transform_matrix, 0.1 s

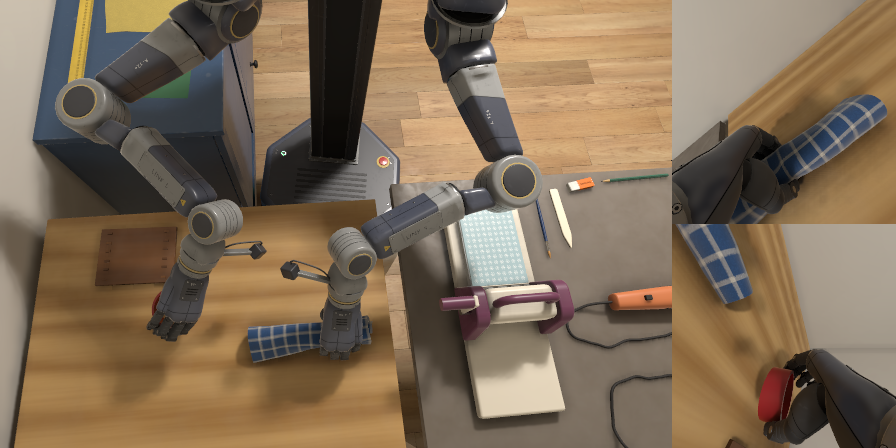R 590 -278 69, 4 -60 -80, 99 11 -3, 68, tips 15 5 124, 21 89 126, 4 88 125, -13 83 122, -28 85 109. L 613 23 19, 1 -7 -100, -100 -4 0, 21, tips 18 -26 123, 21 -65 125, 3 -60 126, -13 -64 120, -28 -61 109. Base. Camera 714 11 939, -35 1 -94, -8 100 4
right matrix: -0.110 0.993 0.042 0.590 0.789 0.113 -0.604 -0.278 -0.605 -0.033 -0.796 0.069; gripper: 0.068; thumb: 0.015 0.005 0.124; index: 0.021 0.089 0.126; middle: 0.004 0.088 0.125; ring: -0.013 0.083 0.122; little: -0.028 0.085 0.109
left matrix: 0.036 -0.999 0.007 0.613 -0.997 -0.037 -0.074 0.023 0.074 -0.005 -0.997 0.019; gripper: 0.021; thumb: 0.018 -0.026 0.123; index: 0.021 -0.065 0.125; middle: 0.003 -0.060 0.126; ring: -0.013 -0.064 0.120; little: -0.028 -0.061 0.109
base: 0.000 0.000 0.000

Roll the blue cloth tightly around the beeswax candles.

right matrix: -0.108 0.994 -0.024 0.597 0.904 0.088 -0.418 -0.271 -0.413 -0.067 -0.908 0.079; gripper: 0.053; thumb: 0.015 0.025 0.123; index: 0.021 0.076 0.126; middle: 0.004 0.081 0.124
left matrix: 0.035 -0.999 0.014 0.613 -0.992 -0.036 -0.122 0.023 0.122 -0.010 -0.992 0.025; gripper: 0.007; thumb: 0.018 -0.052 0.115; index: 0.020 -0.049 0.120; middle: 0.004 -0.048 0.121; little: -0.027 -0.059 0.109
